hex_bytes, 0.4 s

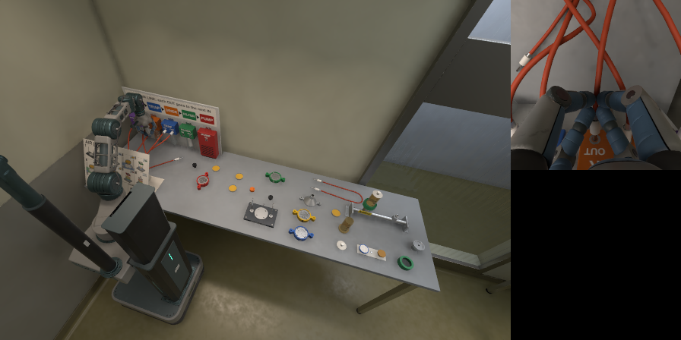R -645 1008 1190, 2 100 7, -50 -5 87, 9, tips 0 -14 158, 15 0 157, 0 14 159, -15 0 157. Base. Camera 1183, 5 75 67, 100 -6 0

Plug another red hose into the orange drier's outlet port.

7118E080F800800800FFF800800800800800800800800800800800800800800803
